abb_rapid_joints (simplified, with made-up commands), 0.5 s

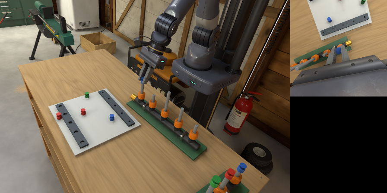R joints -10 25 106 -10 30 -160, 488 61 148, 35 -2 -94, -4 -100 1, 18. Torso joints 521. Base. Camera 928 588 577, -53 -60 -60, -79 60 10
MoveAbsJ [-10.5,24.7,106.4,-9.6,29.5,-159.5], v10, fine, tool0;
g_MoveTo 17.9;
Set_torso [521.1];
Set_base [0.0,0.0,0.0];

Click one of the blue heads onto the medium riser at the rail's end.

MoveAbsJ [-10.4,25.4,106.5,-9.5,29.2,-159.7], v10, fine, tool0;
g_MoveTo 0.1;
Set_torso [519.7];
Set_base [0.1,0.1,0.0];
